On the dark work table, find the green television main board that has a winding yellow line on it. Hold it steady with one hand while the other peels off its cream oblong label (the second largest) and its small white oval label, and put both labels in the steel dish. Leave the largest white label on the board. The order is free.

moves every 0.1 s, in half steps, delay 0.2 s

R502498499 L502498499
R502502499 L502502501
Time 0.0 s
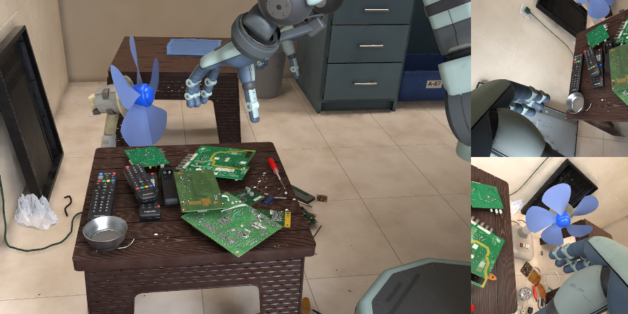C528 R525600543500600500421500561081t513490603i518589604m503590605r489590602e606519533 L496577434499600500579500439081t513510603i518411604m503411605r489410602e562506450

R502512499e498516501 L502512501e498514501
R502526501e498530501 L502526501e500530500
R502540501e500542500 L502538499e500542500
R502546501e496548501 L502546499e496546501
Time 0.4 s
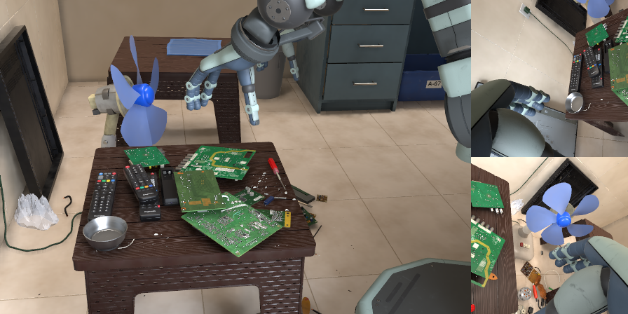C528 R525603543501600500421501561081t513490603i518589604m503590605r489590602e606522533 L496580434500600500579500439081t513510603i518411604m503411605r489410602e561509450

R502554499e495550504 L502554499e492548502
R502548499e496548501 L502548501e494546502
R502542499e498544501 L502542501e499544502
R502540499e498544501 L504538499e501544502
